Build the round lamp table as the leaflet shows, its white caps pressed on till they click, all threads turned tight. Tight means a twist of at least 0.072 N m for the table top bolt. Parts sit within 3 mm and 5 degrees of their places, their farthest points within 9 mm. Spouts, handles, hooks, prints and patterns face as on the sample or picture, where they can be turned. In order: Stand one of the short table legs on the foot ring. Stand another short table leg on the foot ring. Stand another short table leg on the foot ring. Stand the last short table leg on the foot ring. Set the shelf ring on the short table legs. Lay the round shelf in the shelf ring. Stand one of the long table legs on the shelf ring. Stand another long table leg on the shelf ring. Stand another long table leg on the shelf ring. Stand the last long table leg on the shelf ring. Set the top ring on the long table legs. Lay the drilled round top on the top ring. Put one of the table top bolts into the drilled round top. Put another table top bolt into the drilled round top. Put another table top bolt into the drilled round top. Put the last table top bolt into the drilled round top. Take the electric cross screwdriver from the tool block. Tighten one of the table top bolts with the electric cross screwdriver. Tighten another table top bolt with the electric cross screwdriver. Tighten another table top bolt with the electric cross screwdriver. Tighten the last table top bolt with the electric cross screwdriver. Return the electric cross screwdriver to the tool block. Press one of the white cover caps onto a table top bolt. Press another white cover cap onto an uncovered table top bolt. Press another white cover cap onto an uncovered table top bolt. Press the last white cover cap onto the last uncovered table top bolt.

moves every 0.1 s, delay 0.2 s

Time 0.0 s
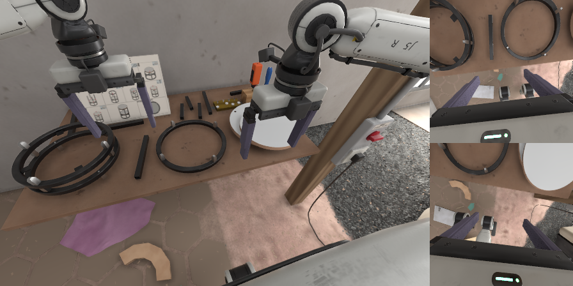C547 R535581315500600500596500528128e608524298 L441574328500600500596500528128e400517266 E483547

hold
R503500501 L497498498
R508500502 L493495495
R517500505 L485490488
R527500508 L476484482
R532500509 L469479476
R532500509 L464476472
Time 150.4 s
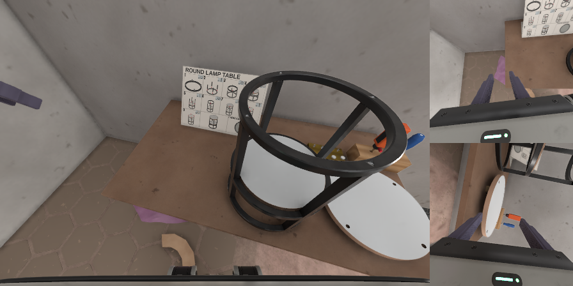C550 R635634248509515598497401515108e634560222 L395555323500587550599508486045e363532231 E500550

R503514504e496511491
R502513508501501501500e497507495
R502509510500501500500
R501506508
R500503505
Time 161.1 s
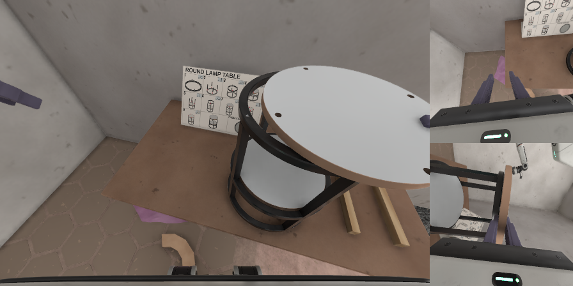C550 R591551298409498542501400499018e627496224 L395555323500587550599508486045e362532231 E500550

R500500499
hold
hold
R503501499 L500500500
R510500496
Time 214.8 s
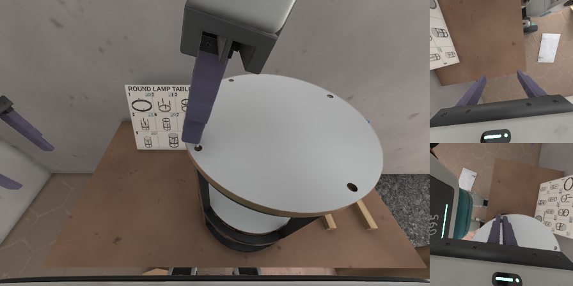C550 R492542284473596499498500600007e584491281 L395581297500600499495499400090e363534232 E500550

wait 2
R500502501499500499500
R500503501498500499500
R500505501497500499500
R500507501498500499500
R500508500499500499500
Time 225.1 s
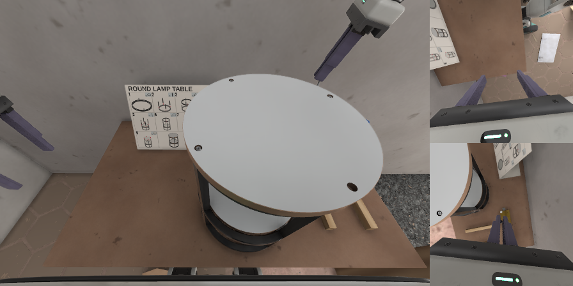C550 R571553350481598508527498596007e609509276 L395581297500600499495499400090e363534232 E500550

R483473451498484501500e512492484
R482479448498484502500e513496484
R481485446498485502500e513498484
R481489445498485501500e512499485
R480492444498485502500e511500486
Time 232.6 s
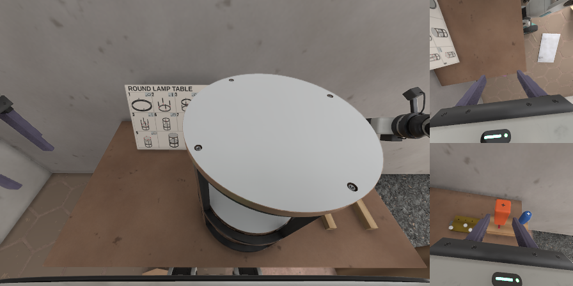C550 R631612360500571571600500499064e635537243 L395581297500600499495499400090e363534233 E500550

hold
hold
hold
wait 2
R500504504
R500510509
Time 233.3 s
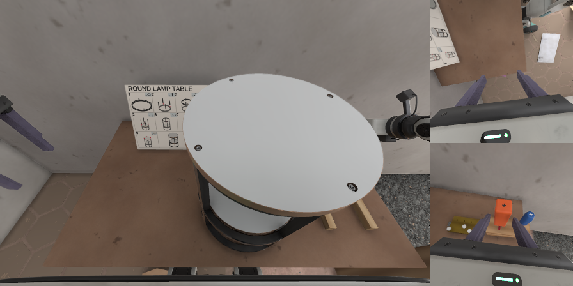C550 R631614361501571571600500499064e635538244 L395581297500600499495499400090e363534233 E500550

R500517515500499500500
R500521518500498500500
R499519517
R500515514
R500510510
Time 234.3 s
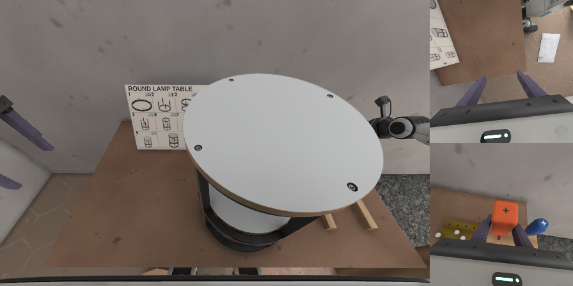C550 R631625372499571571600501501042e629543257 L395581297500600499495499400090e363534233 E500550

R500500500500500500490
R500500500500500500490
R500497500
R500493500
R500485500
R500477501
R500469500
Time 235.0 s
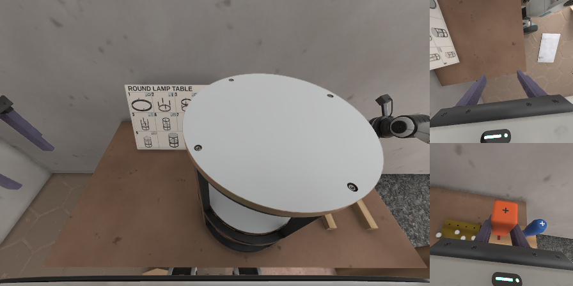C550 R631622371499571571600500501042e629542256 L395581297500600499495499400090e363534232 E500550

R499463499
R497459496500498500500e506485488 Le501500500
R493457493499497499500
R486457486498494499500
R480457479498491499500
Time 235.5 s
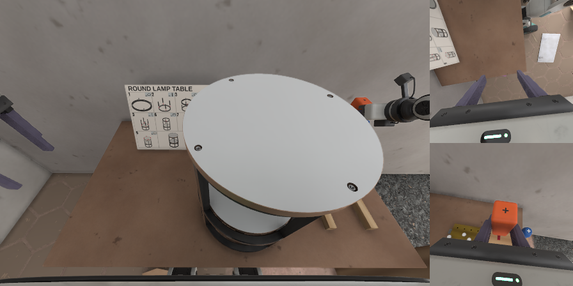C550 R630603370498571570600500503042e632535250 L395581297500600499495499400090e363534233 E500550

R475457473497489499500
R471457470497488499500
R470457468497488500500
R470457468496487500500
R469457468497486499500
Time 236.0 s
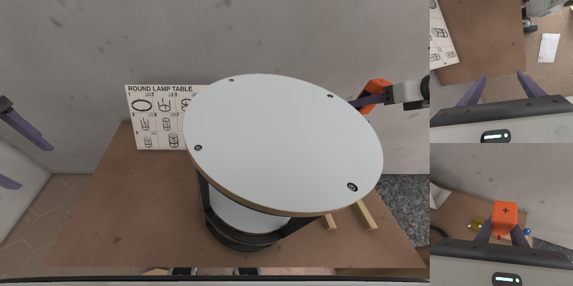C550 R617579355487575565597498522042e636532237 L395581297500600499495499400090e363534233 E500550

R469458468497486499500
R469458467497487500500
R469458467497487500500
R468458467498486500500
R468458467498486501500
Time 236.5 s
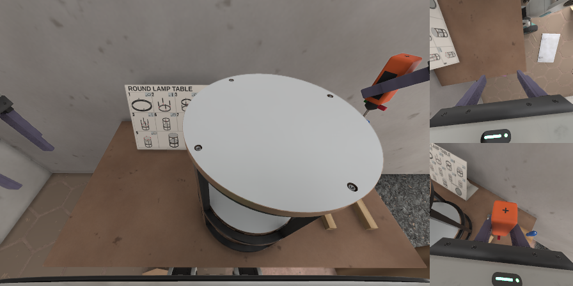C550 R600556338473578556589498545042e637531232 L395581297500600499495499400090e363534233 E500550

R468459466498486501500
R467459466499486501500e498489504
R467459466499485501500e497485507
R468459465499485501500
R467460465499486502500
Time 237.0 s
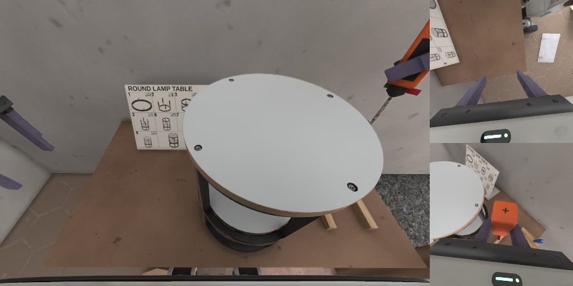C550 R583534319459579546575500566042e636526234 L395581297500600499495499400090e363534233 E500550

R466460465500485502500
R466461464500485502500
R465464462500485503500
R463468460500484503500
R462474458501483503500e495485504
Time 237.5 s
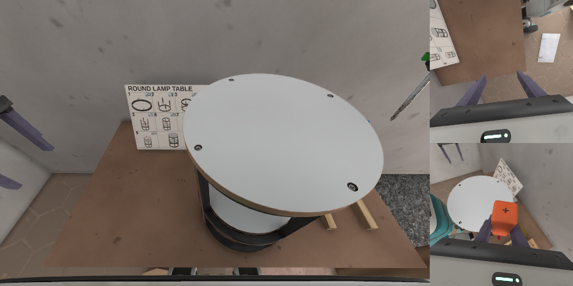C550 R566513300447578534554501584042e634517239 L395581297500600499495499400090e363534233 E500550

R460483456501482504500e497490500
R459491455502482505500
R463500459502484505500
R468507465501486505500
R478511476500490504500
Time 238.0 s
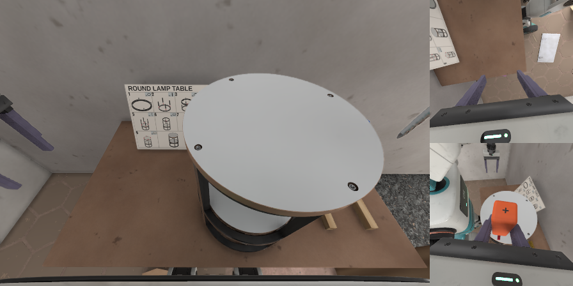C550 R545506277434573518526500596042e632513240 L395581297500600499495499400090e363534233 E500550

R487511486500494502500
R494508494
R498505499
R499502500
hold
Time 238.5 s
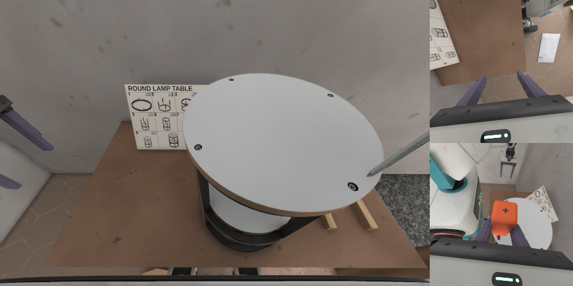C550 R538511269431571512516500599042e633516239 L395581297500600499495499400090e363534233 E500550

hold
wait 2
R501503500
R501506500
R501509500
R501511500
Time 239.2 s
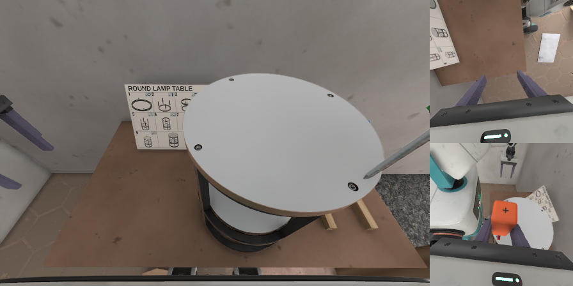C550 R538513269431571511516500599042e634517238 L395581297500600499495499400090e363534233 E500550

R500510500
R500507500
R500505500
R500505500
R500506500499500500500
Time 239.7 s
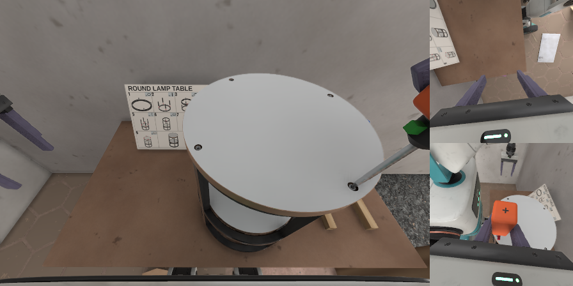C550 R539517269430571512516500599042e635520236 L395581297500600499495499400090e363534233 E500550

R500507500
R500508500
R500508500
hold
hold
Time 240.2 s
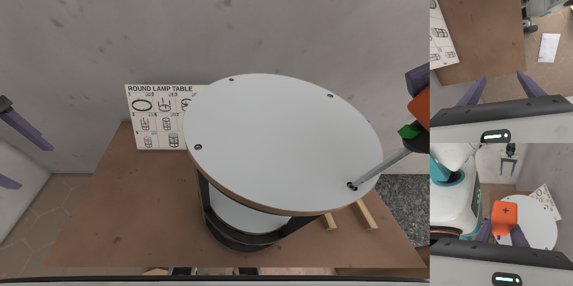C550 R539518270430570512517500599042e635521235 L395581297500600500495500400090e363534233 E500550

hold
R500509500
hold
hold
hold
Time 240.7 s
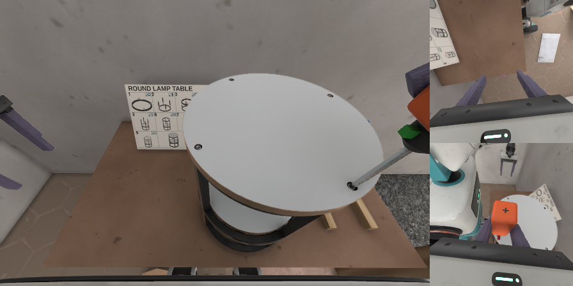C550 R539518270430570512517500599042e635521235 L395581297500600499495499400090e363534233 E500550

hold
hold
hold
hold
hold
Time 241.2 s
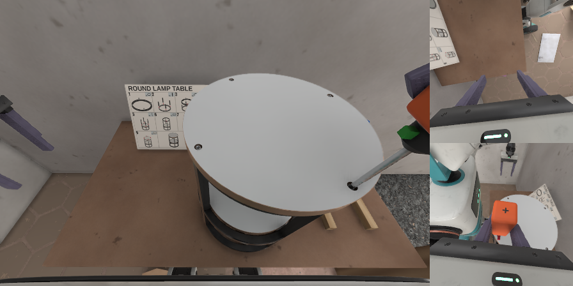C550 R539518270430570512517500599042e635521235 L395581297500600499495499400090e363534233 E500550

R500508500
hold
hold
R499508500
hold
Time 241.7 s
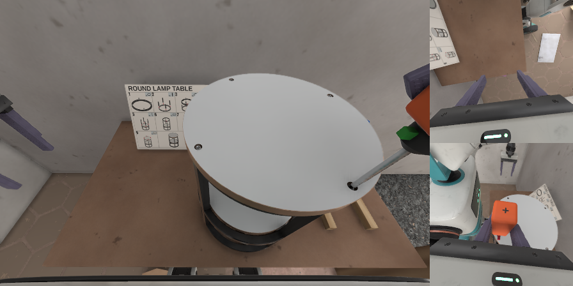C550 R539519270430570512517500599042e635521235 L395581297500600499495499400090e363534233 E500550

hold
R500508500
hold
hold
hold
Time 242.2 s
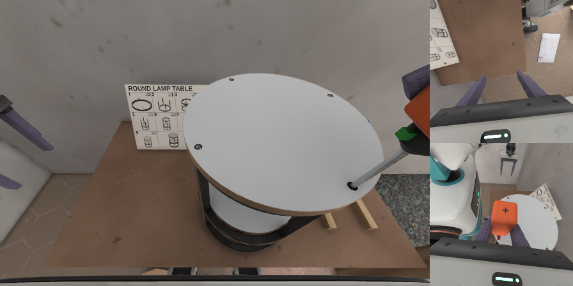C550 R539519270430570511517500599042e635522235 L395581297500600499495499400090e363534233 E500550

hold
hold
R500508500
hold
hold
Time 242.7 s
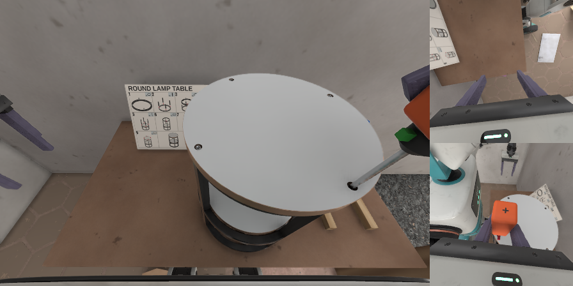C550 R539519269430570511515500599042e636522235 L395581297500600499495499400090e363534233 E500550

R500508501499501499500
hold
hold
R500509501
hold
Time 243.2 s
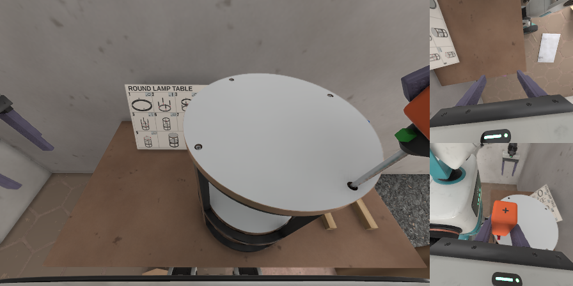C550 R539519269430570510515500599042e635521235 L395581297500600500495499400090e363534233 E500550

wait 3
R500508500499501499500
R500507500499500499500
R500505500499498499500
R500503500499497499500
R500501499500496499500
R500499499500496499500
R500494499500497500500
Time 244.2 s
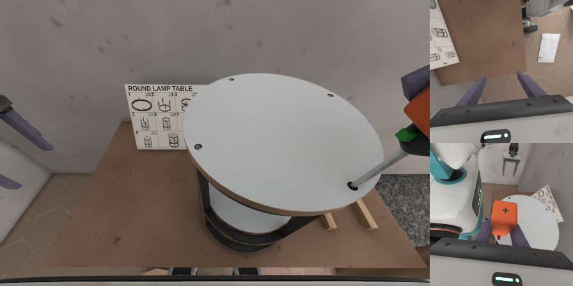C550 R539519269429570508512501599042e635521236 L395581297500600499495499400090e363534233 E500550

R500489499500497500500e497491505
R497483500e496487507
R493479502500498500500e493483512
R482480505500498500500
R471484509500498500500
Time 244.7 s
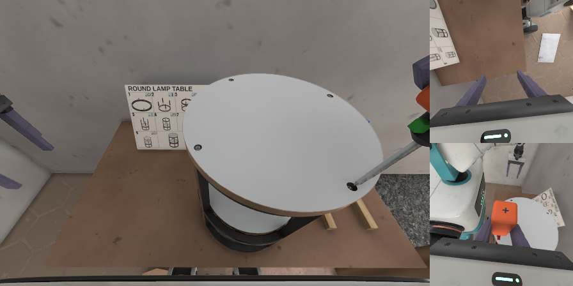C550 R538514269429571504506500600042e633516240 L395581297500600499495499400090e363534233 E500550

R459490513
R451496516500498501500e477474529
R447500517500498501500e473474529
R446501517500498501500e469476530
R446501516e466478529
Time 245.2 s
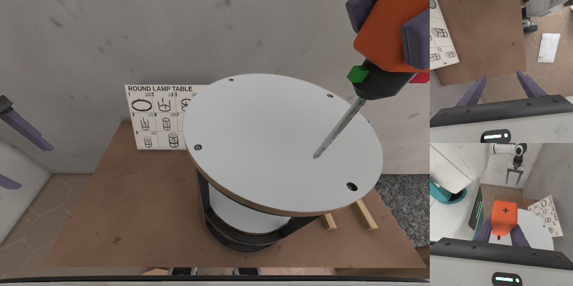C550 R518508275430571501502501600042e621502256 L395581297500600499495499400090e363534233 E500550

R449502516501499501500e466481526
R458505514501499501500e471487521
R469509510500499501500e479494516
R482511506e489499509
R492511503
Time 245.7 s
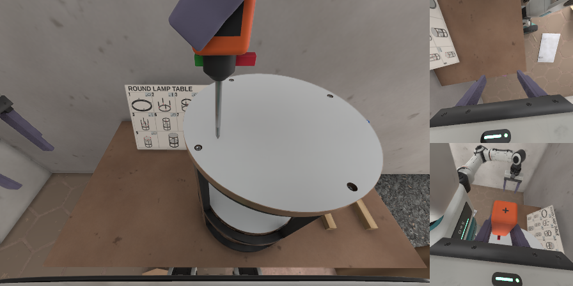C550 R492510283430571499499501600042e605493269 L395581297500600499495499400090e363534233 E500550

R498508501
R500505501
hold
hold
hold
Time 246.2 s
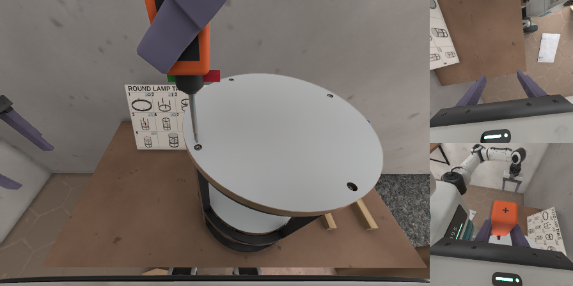C550 R488514285429571499499501600042e604494270 L395581297500600499495499400090e363534233 E500550

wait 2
R500501499
R500504499
R500506500501499499500
R500506501
R500506500
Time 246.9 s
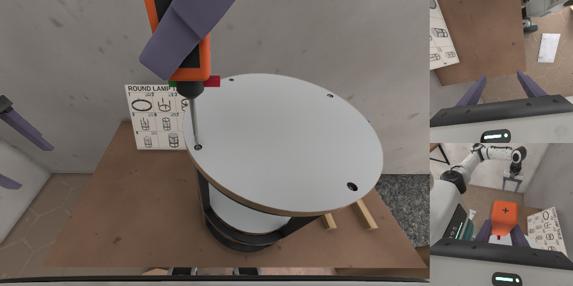C550 R488516285430571499498500600042e604494271 L395581297500600499495499400090e363534233 E500550

R500506500
R500506500
R500507500
R500508500
R500509500
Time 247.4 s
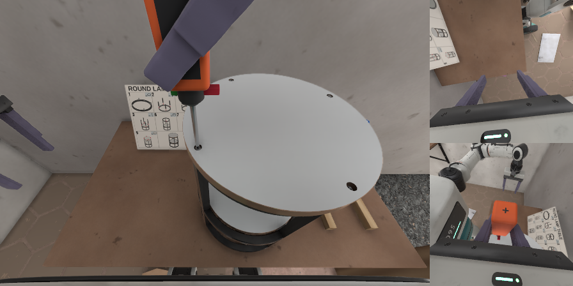C550 R488518285430571499498500600042e605495271 L395581297500600500495500400090e363534233 E500550

hold
R500510501
R499510501499500499500
hold
hold
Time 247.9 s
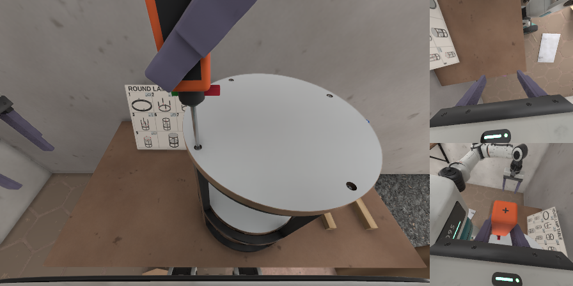C550 R488518285429571499498500600042e605496271 L395581297500600500495499400090e363534233 E500550

hold
hold
hold
hold
R500509500
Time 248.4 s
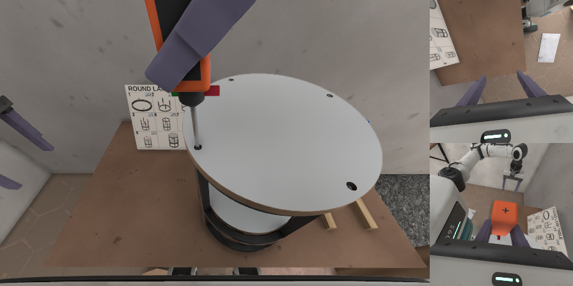C550 R488518285429571499499500600042e605495271 L395581297500600499495499400090e363534233 E500550

R500509500
hold
hold
hold
R500509500
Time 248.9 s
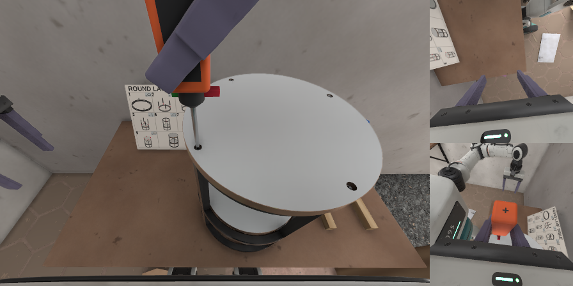C550 R488518285429571499499500600042e605496271 L395581297500600499495499400090e363534233 E500550

hold
hold
hold
R499509500
hold
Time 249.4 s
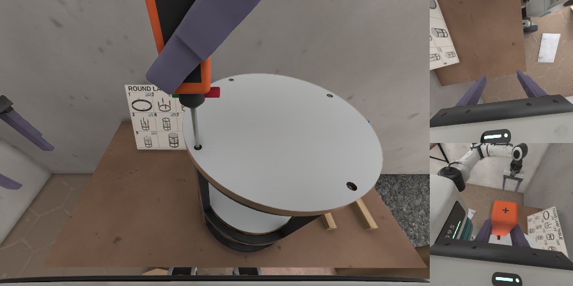C550 R488519285429571499499500600042e605496271 L395581297500600499495499400090e363534233 E500550

hold
R500509500
hold
hold
hold
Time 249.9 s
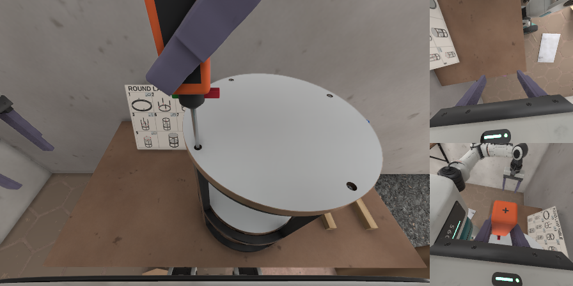C550 R488519285429571499499500600042e605496271 L395581297500600500495499400090e363534233 E500550

hold
hold
hold
R500508501
R500509501
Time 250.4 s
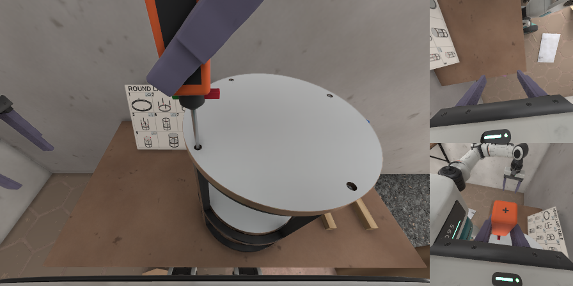C550 R488519285429571499498500600042e605496271 L395581297500600499495499400090e363534233 E500550

hold
hold
hold
R500509501
hold
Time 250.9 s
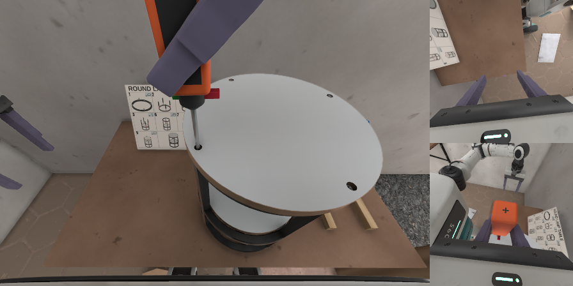C550 R488519285429571498497500600042e605496272 L395581297500600500495500400090e363534233 E500550

hold
R500508501
R500507500499500499500
R500505500499499499500
R500503500500497499500
R500501499500496499500e498499502
R500499499500496499500
R500494499500497500500
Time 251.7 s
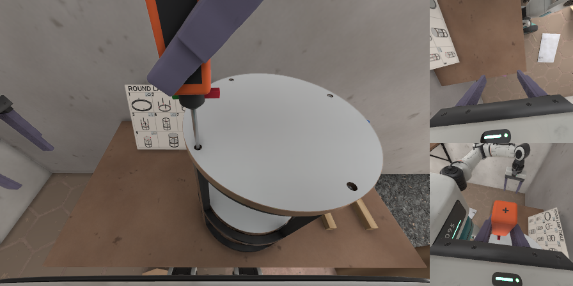C550 R488519285430571496494500600042e604497272 L395581297500600499495499400090e363534233 E500550

R501489500500497500500
R501483502
R502479506
R505480517500502500500
R509483530500504500500e496496500
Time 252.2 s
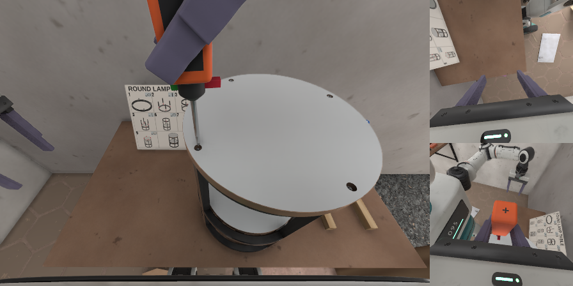C550 R488514285430571492489500599042e602495273 L395581297500600499495499400090e363534233 E500550

R513490543500506500500e497499501
R515497551500508500500e498503504
R517501555500509500500e497505506
R517501556500509500500e495505507
R516501555501509500500e492504508
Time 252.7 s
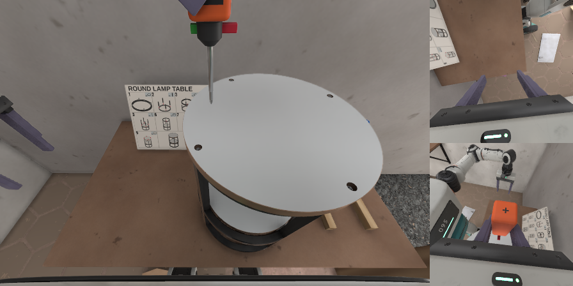C550 R495508306430571499499501600042e600496275 L395581297500600499495499400090e363534232 E500550

R516503552501509500500e491503509
R513506543501507500500e494504507
R510509533501505500500e496505506
R506511519500504500500e500505503
R502511508
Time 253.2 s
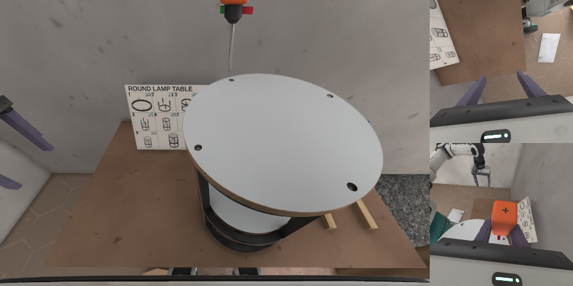C550 R503510332431571509513500599042e596498280 L395581297500600499495499400090e363534232 E500550

R501508502
R500504500
R500502500
hold
hold
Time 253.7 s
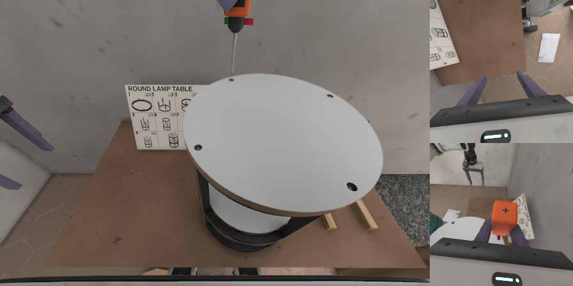C550 R504515336431571511516501599042e597500280 L395581297500600499495499400090e363534232 E500550

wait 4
R500499499
hold
hold
hold
R500501500
R500503500
R501505500
R501506500
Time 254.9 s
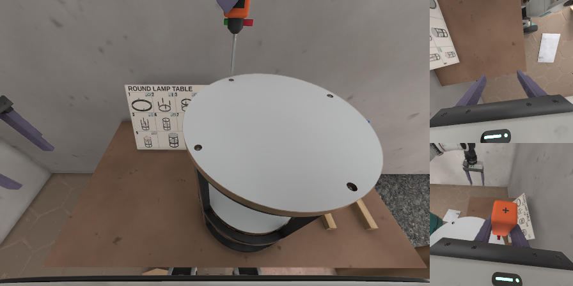C550 R504515336431571511516501599042e597500280 L395581297500600499495499400090e363534233 E500550

R500506500
R500505500
R500506500
R500507499500500500500
R500508499
